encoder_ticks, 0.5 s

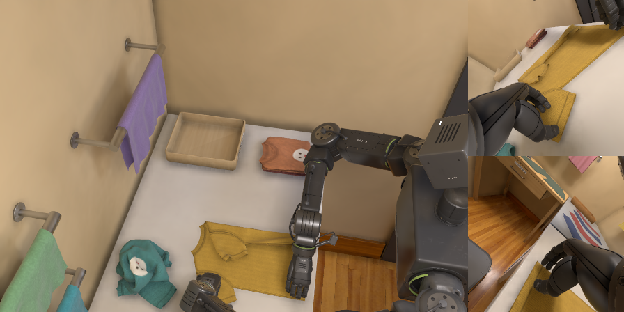R joints 62 35 -91 122 63 -51 -3, 333 26 827, -1 0 -100, 0 100 0, 26, tips 12 20 104, 17 59 105, 4 59 105, -11 59 102, -23 61 92. L joints 83 29 -108 65 131 -51 -73, 572 98 825, -1 0 -100, 0 100 0, 32, tips 13 -17 104, 18 -61 106, 4 -62 105, -11 -62 102, -23 -63 92. Torso joints 695. Base. Camera 395 707 2121, 13 -65 -75, -98 -19 0
2753,2441,1015,3434,2768,1464,2019,26,12,20,104,17,59,105,4,59,105,-11,59,102,-23,61,92,2990,2374,822,2788,3543,1466,1215,32,13,-17,104,18,-61,106,4,-62,105,-11,-62,102,-23,-63,92,695,0,0,2048

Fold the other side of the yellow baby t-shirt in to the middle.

2746,2440,1011,3429,2761,1470,2016,26,12,20,104,18,60,105,4,58,105,-10,59,102,-23,61,92,2986,2370,817,2783,3548,1472,1208,32,13,-16,105,18,-61,106,4,-62,105,-11,-62,102,-23,-63,92,694,0,0,2048
